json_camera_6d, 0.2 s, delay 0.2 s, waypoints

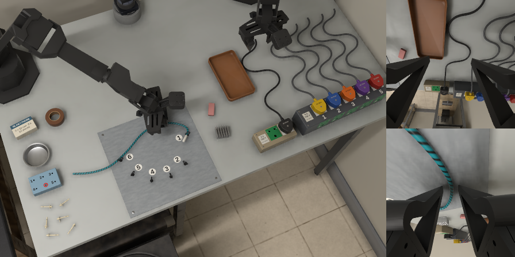R -86 -21 1483, 36 37 86, -5 -91 41, 24. L 206 -262 1445, -1 48 88, 89 -40 23, 66. Camera 1359, 5 -42 -91
{"right": {"position": [-0.086, -0.021, 1.483], "rotation": [-0.932, 0.189, 0.310, -0.047, -0.910, 0.413], "gripper": 0.024}, "left": {"position": [0.206, -0.262, 1.445], "rotation": [-0.463, -0.778, 0.424, 0.886, -0.401, 0.231], "gripper": 0.066}}

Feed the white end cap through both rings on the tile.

{"right": {"position": [-0.086, -0.017, 1.481], "rotation": [-0.933, 0.174, 0.316, -0.031, -0.911, 0.411], "gripper": 0.009}, "left": {"position": [0.206, -0.262, 1.444], "rotation": [-0.462, -0.775, 0.431, 0.887, -0.397, 0.237], "gripper": 0.066}}
